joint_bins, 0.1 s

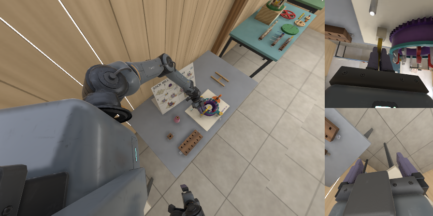R joints -29 7 -12 132 1 -103 13, 254 -197 220, 0 0 -100, 0 -100 0, 94. L joints 51 44 -105 55 -2 28 58, 554 307 92, 40 -60 -69, 83 56 0, 11. Torso joints 666. Base. Head 80 68. Camera 170 56 954, 6 37 -93, 98 -17 0

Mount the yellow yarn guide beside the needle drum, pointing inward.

128 128 128 128 128 128 128 255 125 125 129 121 129 131 128 1 128 128 128 128 128 128
